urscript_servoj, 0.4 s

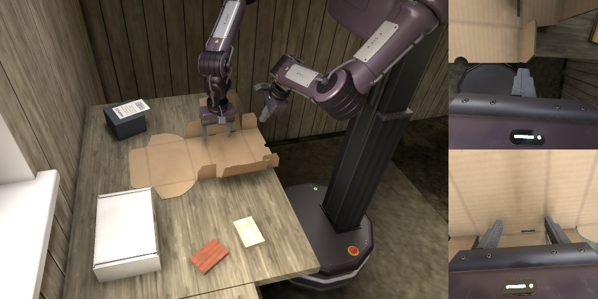R joints 67 7 -111 58 -63 -11 53, 481 -68 829, 0 -10 -99, 100 1 0, 75. L joints 43 10 -101 91 -41 -55 143, 297 -106 842, 26 -22 -94, -5 -97 22, 0. Torso joints 887. Base. Camera 686 805 1565, -19 -72 -67, -97 25 1
servoj([1.1675, 0.1192, -1.9334, 1.0114, -1.1003, -0.1999, 0.9329]) # right
rq_move(81) # right
servoj([0.7547, 0.1817, -1.7580, 1.5927, -0.7143, -0.9579, 2.4986]) # left
rq_move(255) # left
set_torso([0.887])
set_base([0.000, 0.000, 0.0000])

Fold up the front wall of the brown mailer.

servoj([1.1208, 0.0742, -1.9523, 0.9044, -1.0559, -0.1834, 0.8858]) # right
servoj([0.7595, 0.1791, -1.7565, 1.5652, -0.7007, -0.9336, 2.4791]) # left
rq_move(252) # left
set_base([0.000, 0.000, 0.0002])
